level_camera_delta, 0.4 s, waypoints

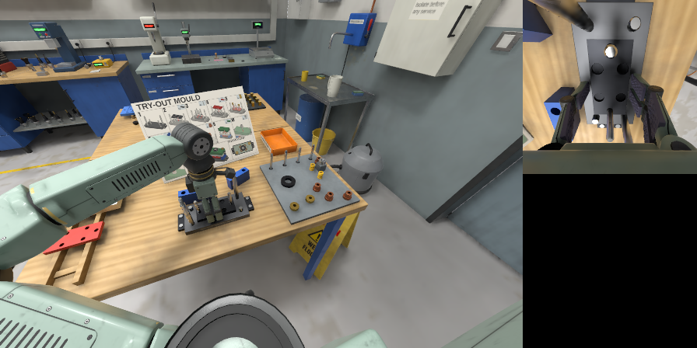R -155 457 340, 0 100 0, 33 0 -94, 67. Base. Camera 494, 0 68 74, 100 0 0

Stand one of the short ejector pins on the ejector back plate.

R508448508500500500499 B500500500
